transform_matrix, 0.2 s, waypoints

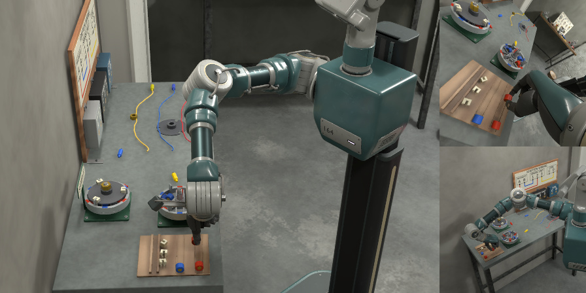R 547 -36 55, 0 1 -100, -63 -78 -1, 2, tips 15 34 124, 16 58 125, 6 44 69, -10 40 61, -21 40 55. Base. Camera 1257 846 1063, -55 -62 -55, -75 66 1
matrix: 0.778 -0.628 0.003 0.547 -0.628 -0.778 0.008 -0.036 -0.003 -0.008 -1.000 0.055; gripper: 0.002; thumb: 0.015 0.034 0.124; index: 0.016 0.058 0.125; middle: 0.006 0.044 0.069; ring: -0.010 0.040 0.061; little: -0.021 0.040 0.055
base: 0.000 0.000 0.000

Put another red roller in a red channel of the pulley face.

matrix: 0.859 -0.511 0.023 0.537 -0.511 -0.858 0.044 -0.081 -0.003 -0.049 -0.999 0.081; gripper: 0.000; thumb: 0.016 0.046 0.119; index: 0.018 0.044 0.120; middle: 0.006 0.044 0.067; ring: -0.010 0.040 0.058; little: -0.021 0.041 0.053
